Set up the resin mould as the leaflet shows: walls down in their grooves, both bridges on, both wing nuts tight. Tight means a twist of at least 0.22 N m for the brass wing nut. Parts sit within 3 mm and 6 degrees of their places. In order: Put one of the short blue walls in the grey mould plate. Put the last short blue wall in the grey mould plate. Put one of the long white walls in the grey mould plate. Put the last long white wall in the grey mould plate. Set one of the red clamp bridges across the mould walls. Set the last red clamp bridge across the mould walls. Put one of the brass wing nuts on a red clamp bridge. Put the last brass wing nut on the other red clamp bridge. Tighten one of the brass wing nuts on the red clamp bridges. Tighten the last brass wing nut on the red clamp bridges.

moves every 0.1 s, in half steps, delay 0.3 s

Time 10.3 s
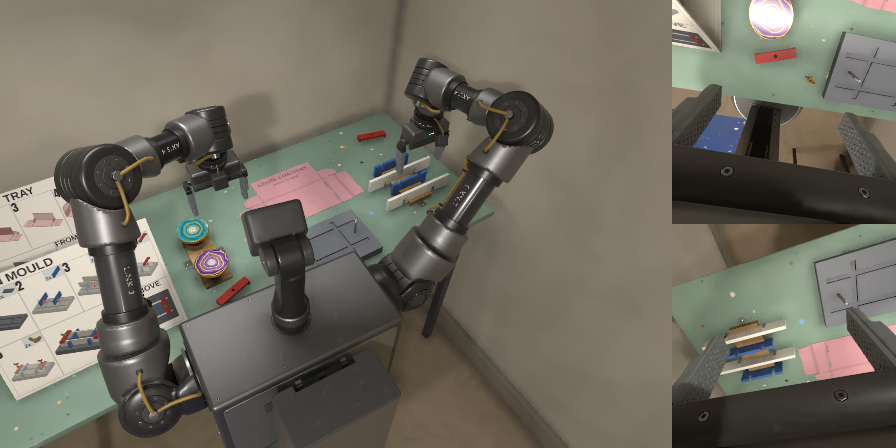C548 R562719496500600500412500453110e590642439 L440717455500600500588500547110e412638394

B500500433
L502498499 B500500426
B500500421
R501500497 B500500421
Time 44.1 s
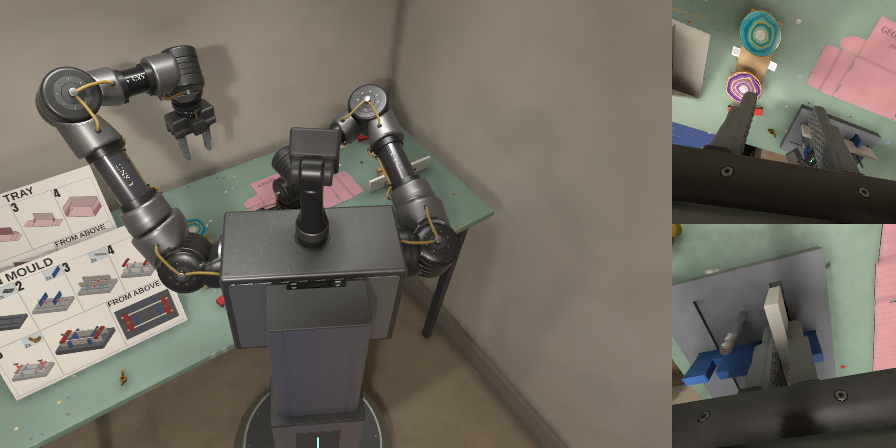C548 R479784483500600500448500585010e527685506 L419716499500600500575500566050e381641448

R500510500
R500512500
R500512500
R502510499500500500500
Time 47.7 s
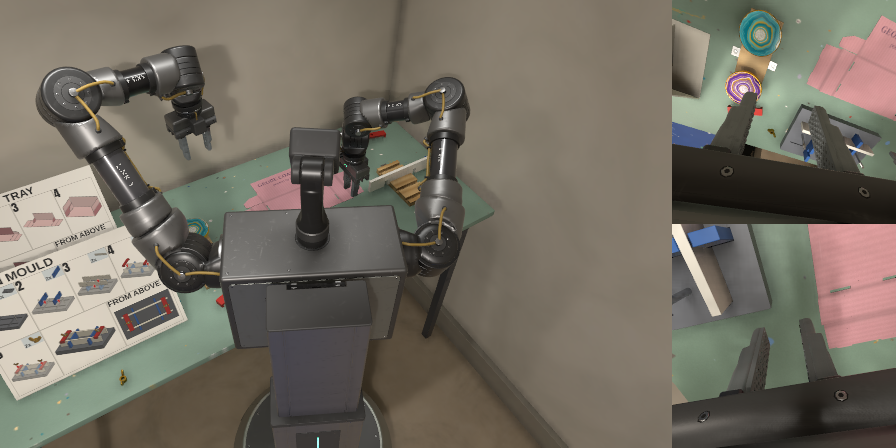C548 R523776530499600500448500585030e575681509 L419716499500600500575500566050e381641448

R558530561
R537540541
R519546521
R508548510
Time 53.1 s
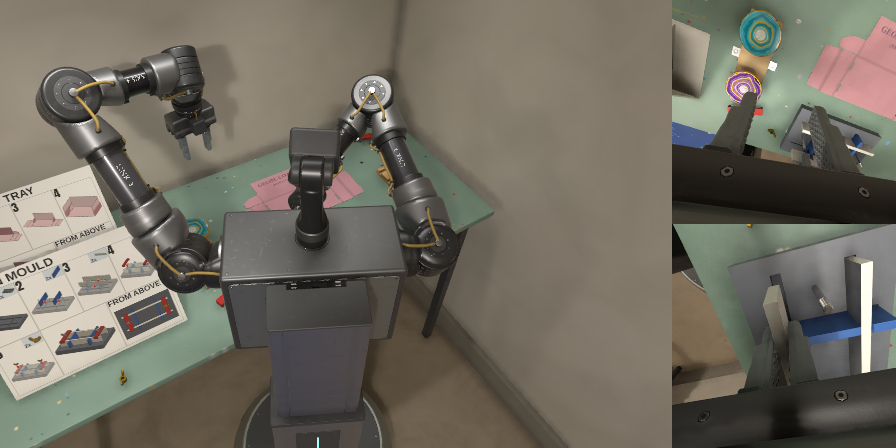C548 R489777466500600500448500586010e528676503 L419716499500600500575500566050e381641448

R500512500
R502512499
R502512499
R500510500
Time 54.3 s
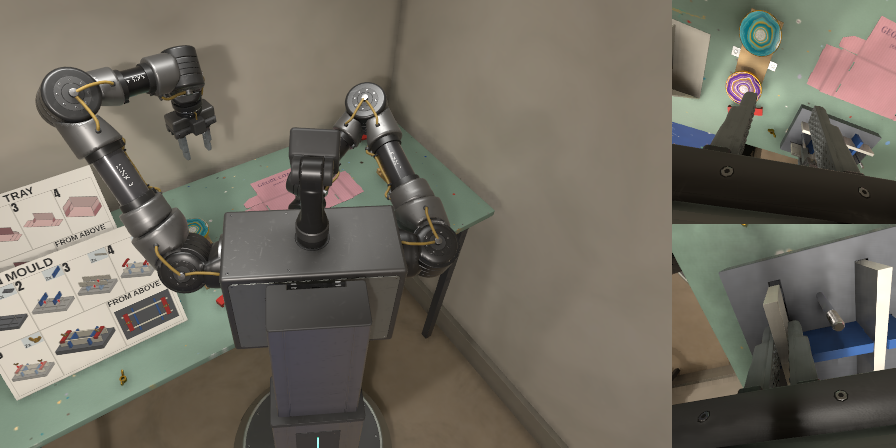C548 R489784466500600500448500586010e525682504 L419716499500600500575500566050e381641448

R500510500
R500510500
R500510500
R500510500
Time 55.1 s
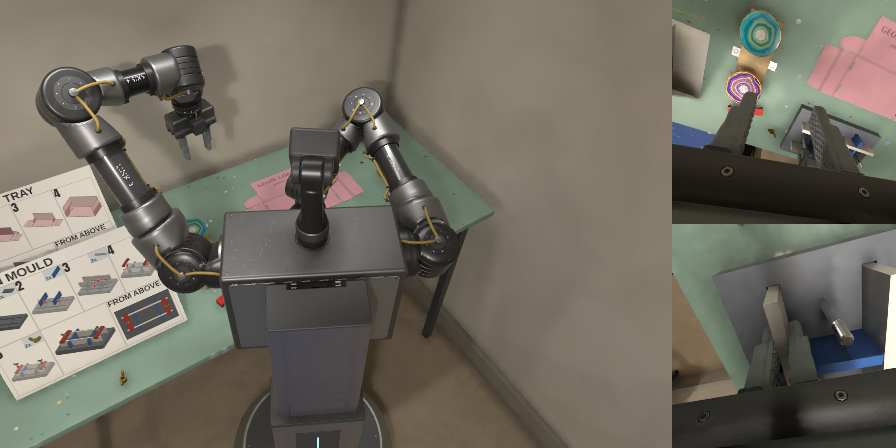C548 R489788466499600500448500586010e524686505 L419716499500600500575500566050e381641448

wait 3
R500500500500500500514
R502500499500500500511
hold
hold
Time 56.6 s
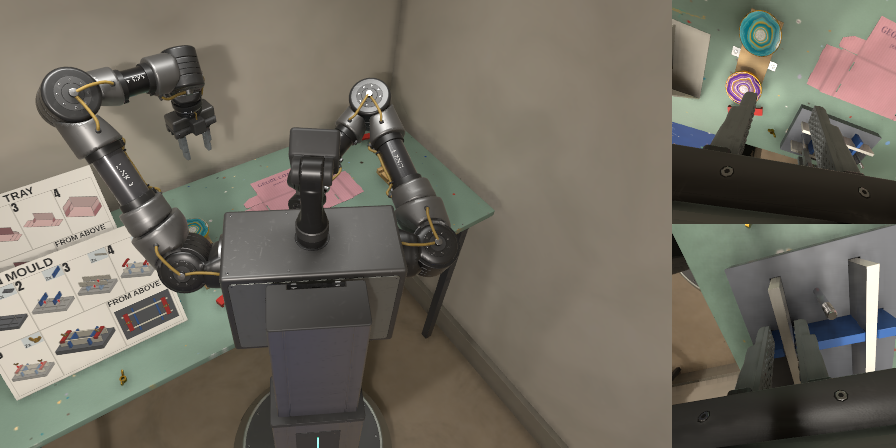C548 R489777466499600500448500586021e527679504 L419716499500600500575500566050e381641448

R546468553500540500500
R539482545500534500500e566486505
R524488529500522500500e540488500
R509494512500512500500
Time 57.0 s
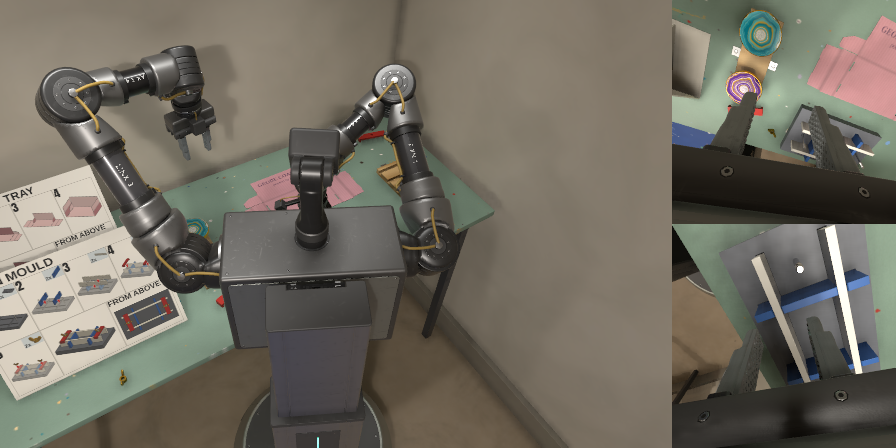C548 R495765473500600500463500593043e539668502 L418716499500600500575500566050e381641448

hold
hold
hold
R503500501
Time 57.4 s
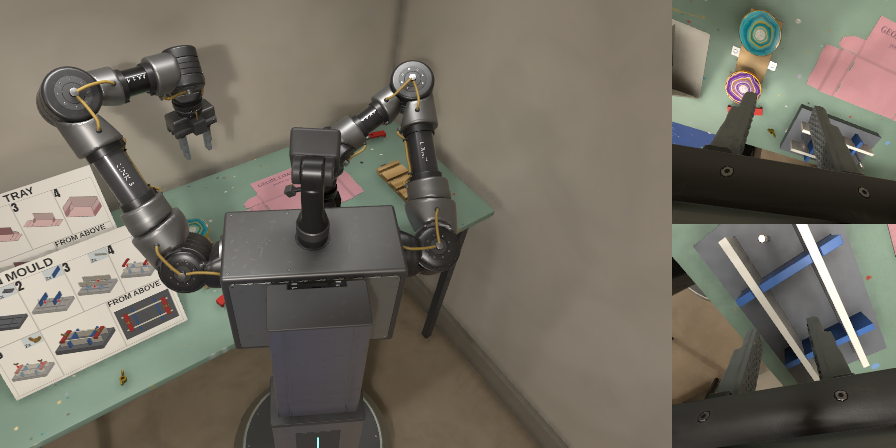C548 R499763478499600500477500597043e549666503 L419716499500600500575500566050e381641448

B502500506
B508500518
B515500534
R494500502 L494502502 B521501547
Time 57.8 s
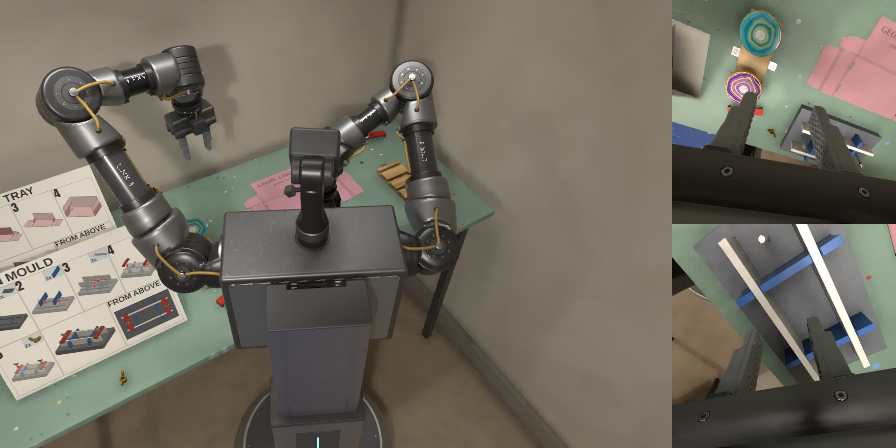C548 R499763478499600500477500597043e549666503 L419716499500600500575500566050e381641448

L493504503 B526501555
B529501562
B529501563
B528501562
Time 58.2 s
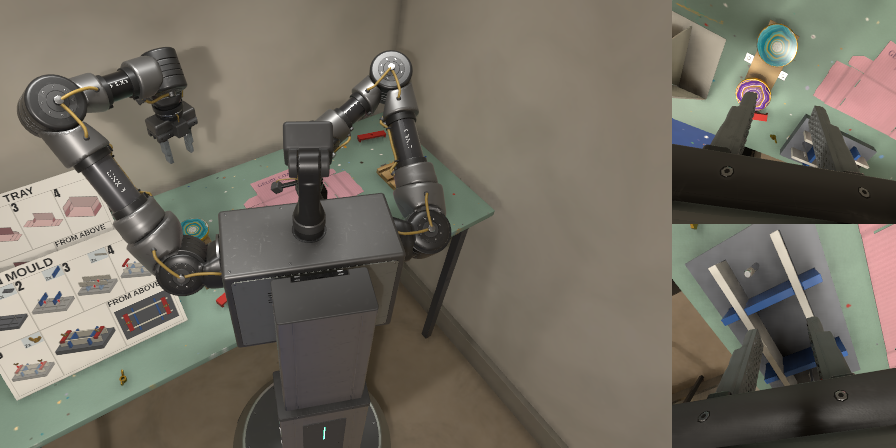C548 R488763484499600500464500593043e537666513 L405716495500600500566500575050e376641441

R499500498 B526501557
R499500498 B521500546
B515500534
L504498500 B507500518
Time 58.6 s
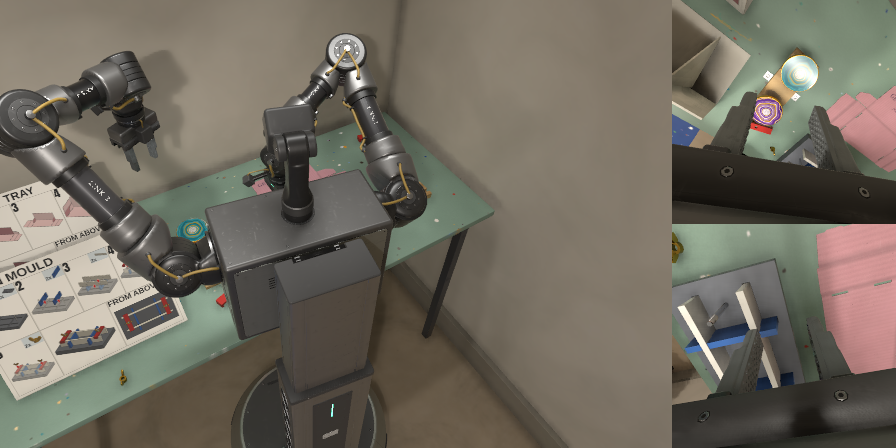C548 R468763493499600500447500585043e511666531 L385716488500600500551500586050e367641428

hold
R506498498
L504498499
hold
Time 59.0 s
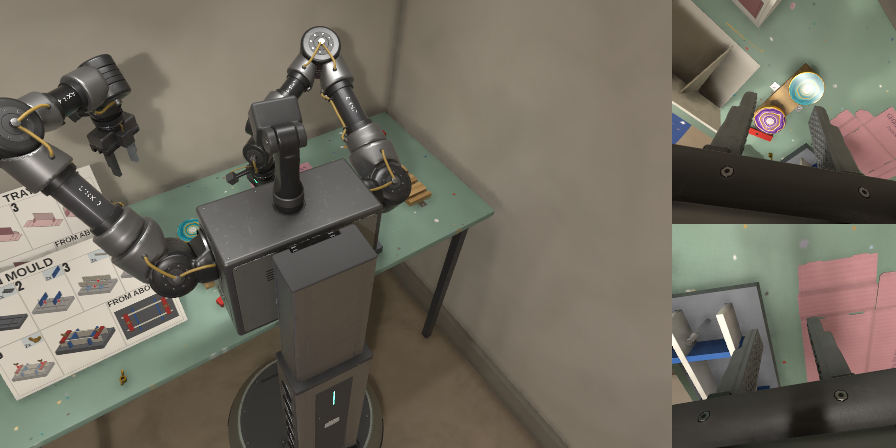C548 R459763496500600500441500580043e496666539 L377716485500600499544500590050e363641422

hold
hold
hold
hold
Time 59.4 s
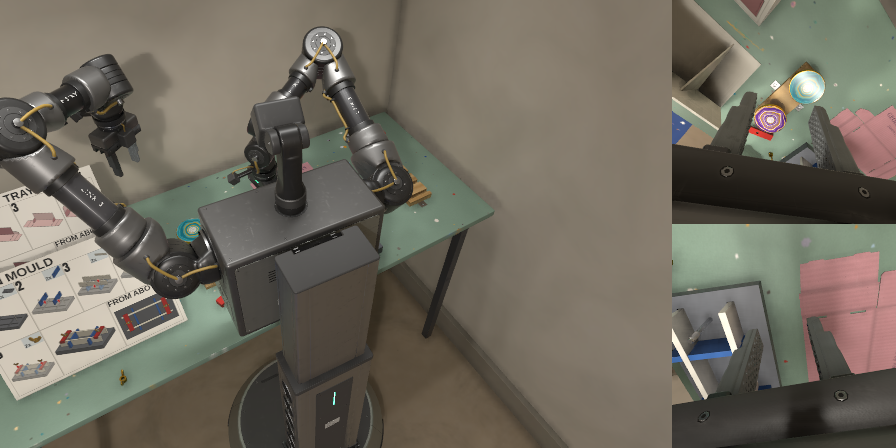C548 R460763496499600500440500580043e496666539 L378716484500600500543500590050e363641422

R502500499
hold
hold
R509502514500510500500
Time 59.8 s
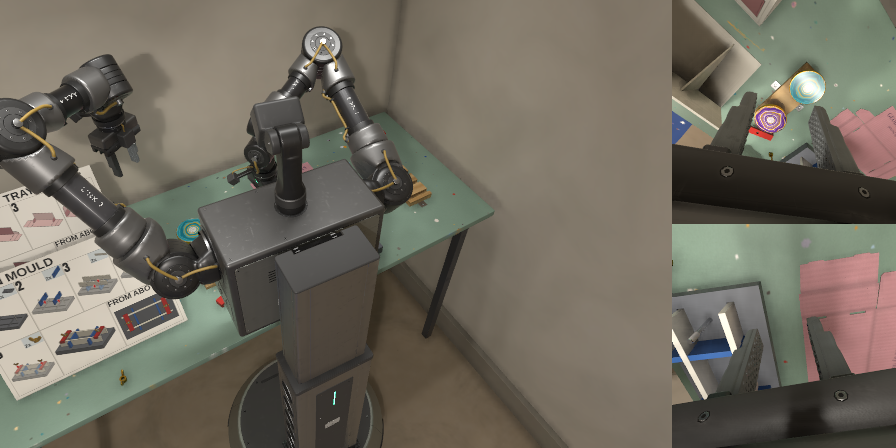C548 R460763496499600500440500580043e496666539 L378716484500600500543500590050e363641422

R524506534500526500500
R543510561500548500500
R557514587500568500500
R567516603500580500500
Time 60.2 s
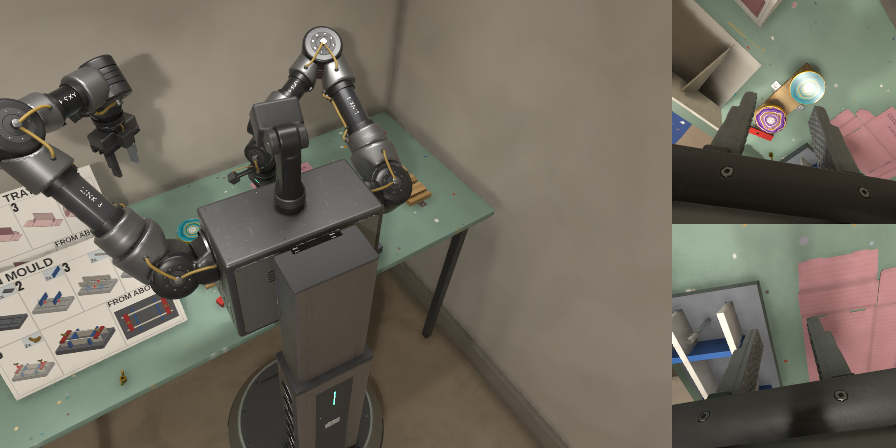C548 R461763497499600500444500583043e497666539 L378716484500600500543500590050e363641422

R573518607500584500500e620522544
R575518606502586499500
R574516609502586499500
R571518608502584499500
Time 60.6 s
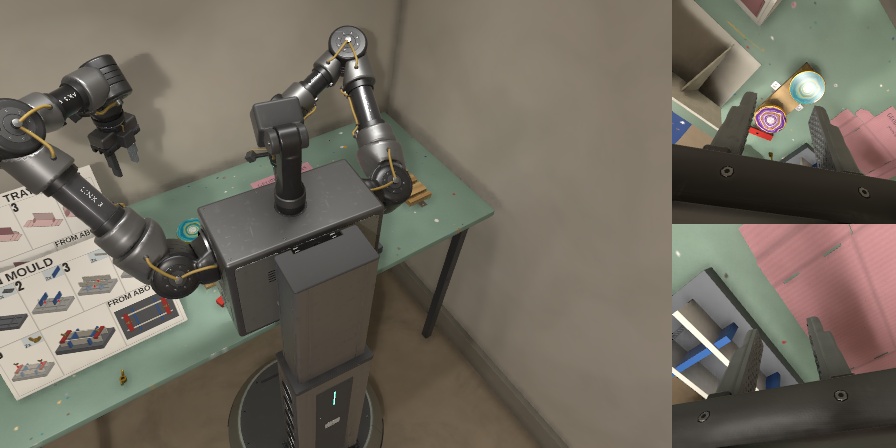C548 R472766515499600500487500599043e513670549 L378716484500600500543500590050e363641421

R572518610500586500500
R574518609500586500500e601528502
R574518609502586499500
R571516608502584499500
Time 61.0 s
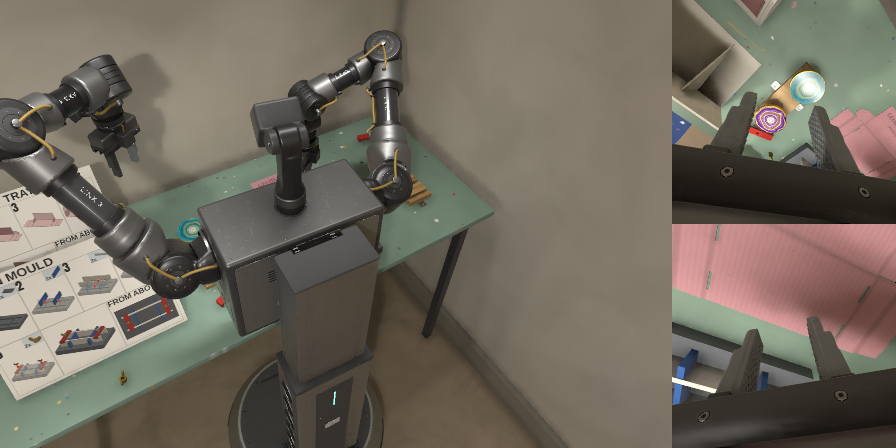C548 R487770536500600500545500589043e537676555 L378716484500600500543500590050e363641422

R571516608502586499500
R571518608501586497500
R572520610501586497500
R573518611502586499500e533522496
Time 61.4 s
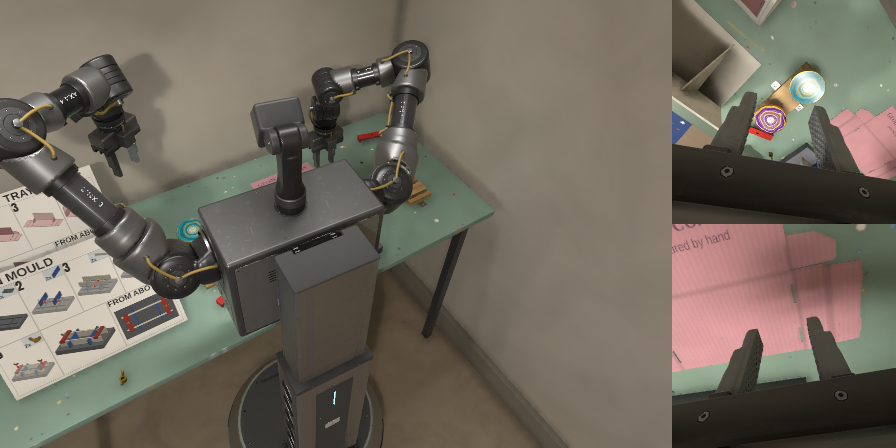C548 R501773558500600500587500549043e557682555 L378716484500600500543500590050e363641422

R570516610502586499500
R570516610502586499500
R570516610502586499500
R571518612502586499500
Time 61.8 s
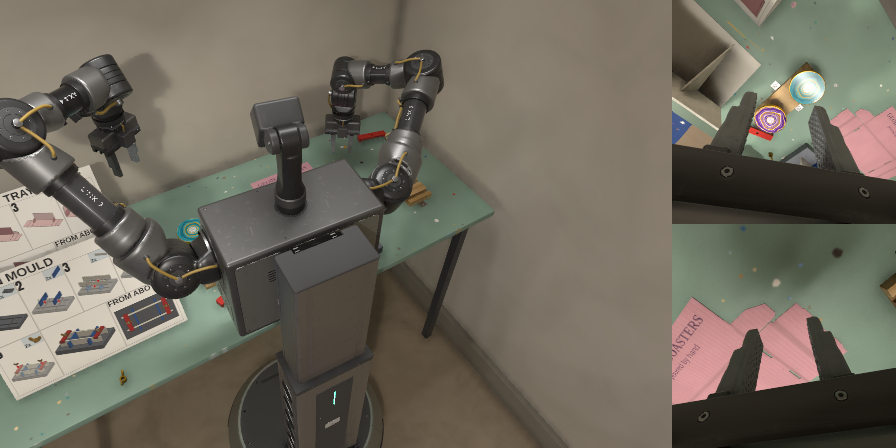C548 R516777580500600499600500491043e567688554 L378716484500600500543500590050e363641421

R571518612502586499500
R566516605502582499500
R559514597504576499500
R545510579504558499500
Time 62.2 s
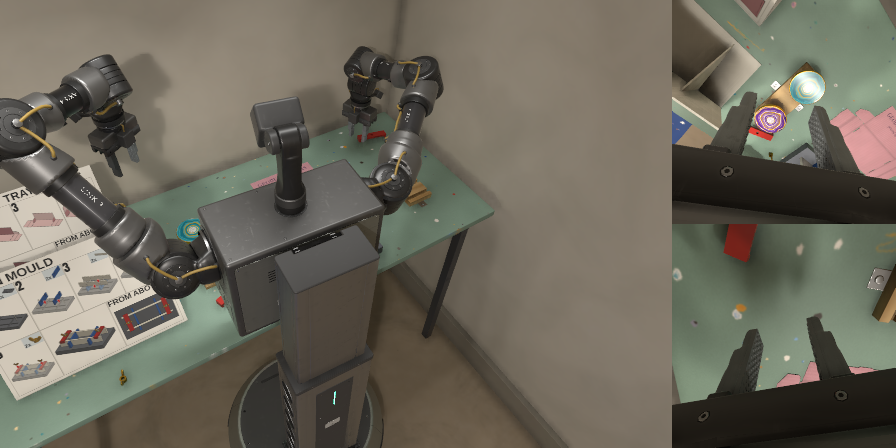C548 R530781601500600499577499436043e567694555 L378716484500600500543500590050e363641422

R530508557502542499500
R515504533502522499500
R501500515502508499500
R498498505
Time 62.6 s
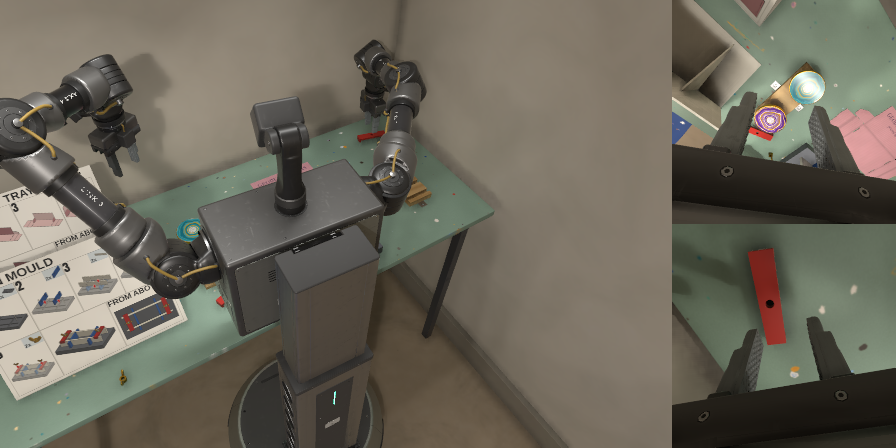C548 R542784619500600499539499408043e556701560 L378716484500600500543500590050e363641422

hold
hold
hold
R500500500
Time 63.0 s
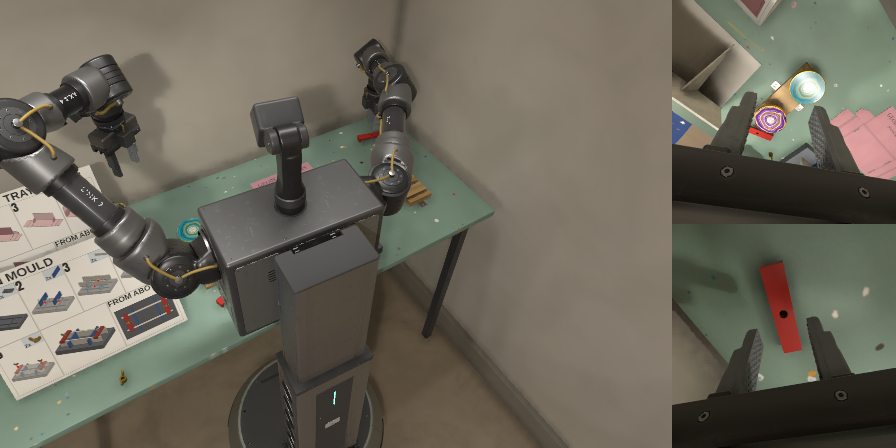C548 R544784622500600499533499405043e549704561 L378716484500600500543500590050e363641422

R500500500
R497500499
hold
hold
R500498500
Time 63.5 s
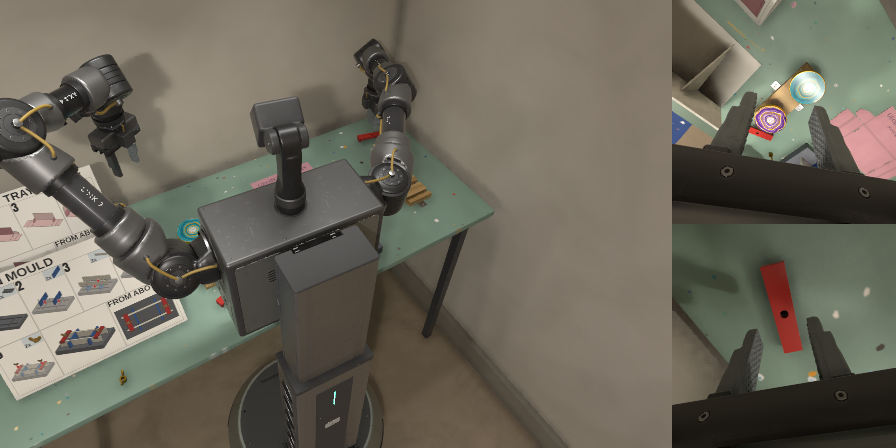C548 R543784622500600500533500406043e549704561 L378716484500600500543500590050e363641422

hold
R500502500
R502520499
R502534499
R502540499
R500536500
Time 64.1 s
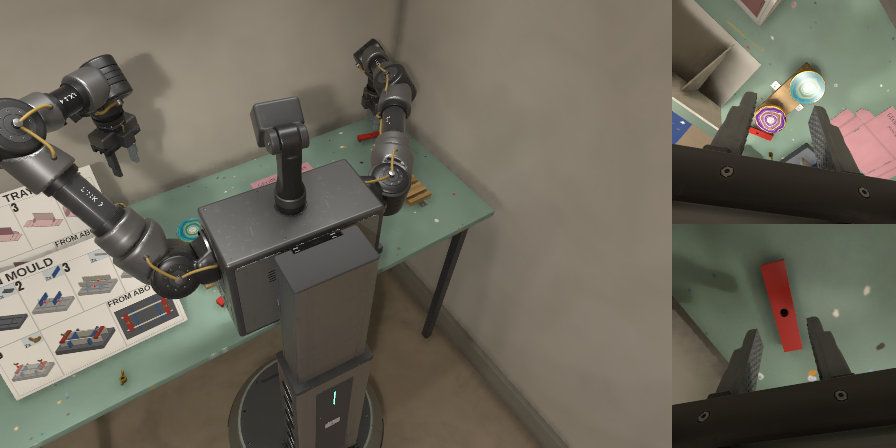C548 R543784622500600500533500406043e549704561 L378716484500600500543500590050e363641422

R500534500
R500532500
R500528500
R500524500
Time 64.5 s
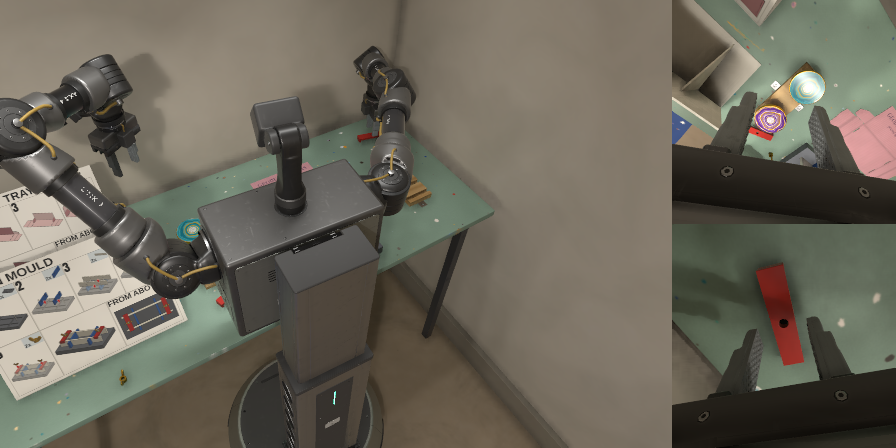C548 R543791622500600499533499406043e549708561 L378716484500600500543500590050e363641422

R500514500
hold
hold
hold
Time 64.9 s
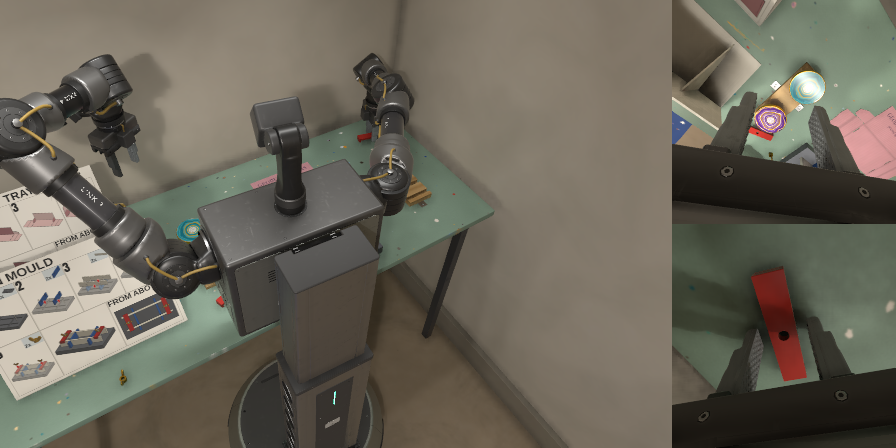C548 R543797621500600500533499406043e548712562 L378716484500600500543500590050e363641422

R500500500
R500500500500500500460
R500500500500500500460
R500500500500500500463
hold
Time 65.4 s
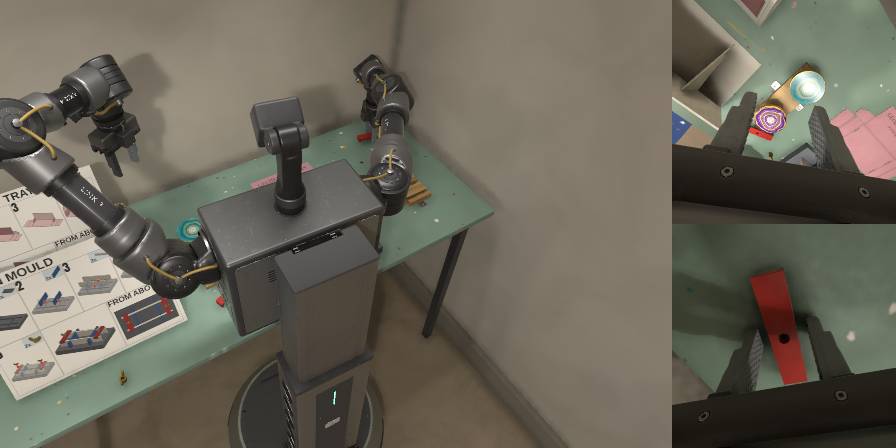C548 R543798622500600500533500406043e549712562 L378716484500600500543500590050e363641422

R500494500
R500476500
R497458497e512464498
R484448491500494500500
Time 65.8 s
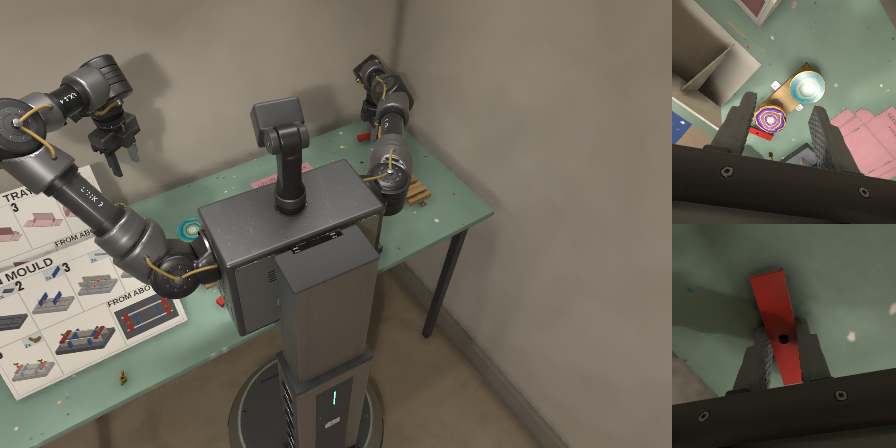C548 R543798622500600500533500406023e548712562 L378716484500600500543500590050e363641422

R469450482500488500500
R449458472500480500500
R442470466500478500500
R449480472500482500500
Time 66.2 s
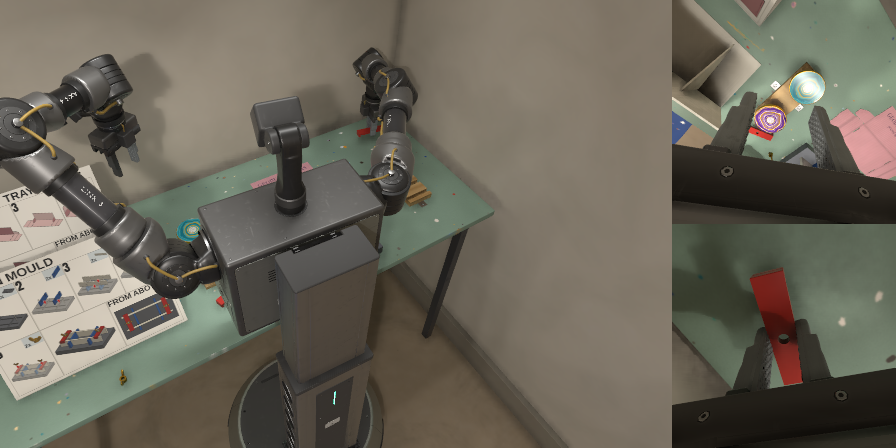C548 R542790621500600500535500406023e550707561 L378716484500600500543500590050e363641422

R465486481500488500500
R484494491498494501500
hold
hold
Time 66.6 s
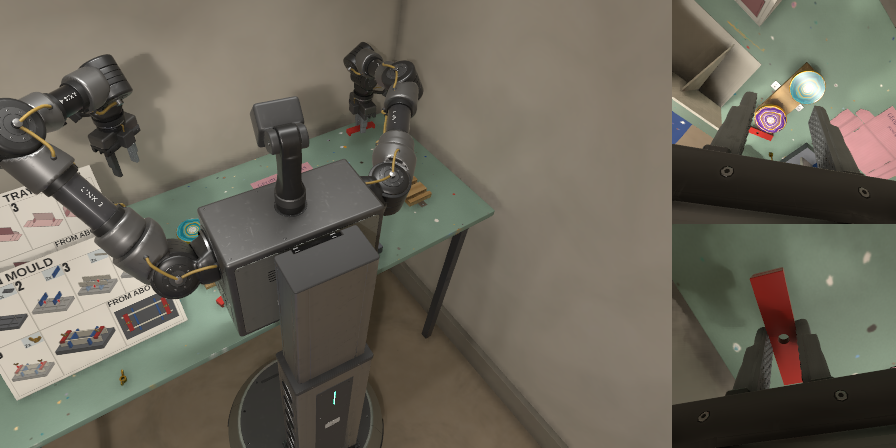C548 R531784615501600500547500412023e554700560 L378716484500600500543500590050e363641422

hold
hold
hold
R501498497
hold
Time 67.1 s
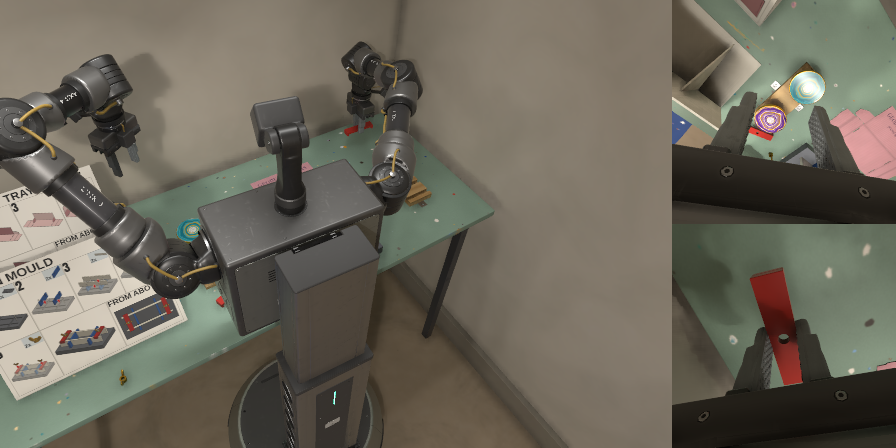C548 R530784615500600500549500413023e553700560 L378716484500600500543500590050e363641422

hold
R500500500
hold
B499500501
B494500504
B484500511
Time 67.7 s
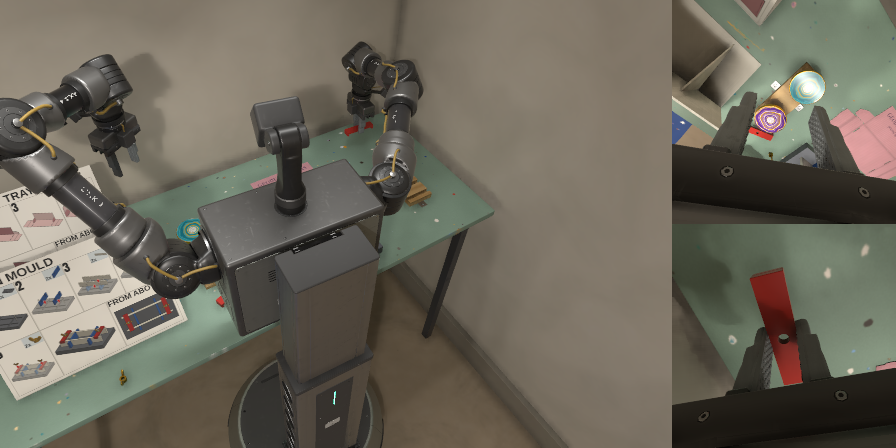C548 R530784614500600500549500413023e554700560 L378716484500600500543500590050e363641422

B472500519
B462499527
R500492494 L502496489 B453499534
B444498539
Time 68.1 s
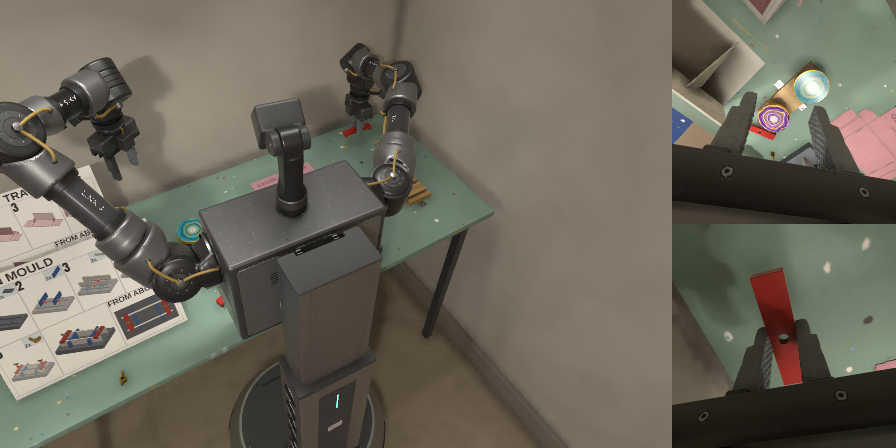C548 R528785612500600499550499414023e553700558 L378716479500600499541501591050e365641418

R499498498 L500500496 B438498542
B434497546
B432497547
B429497548
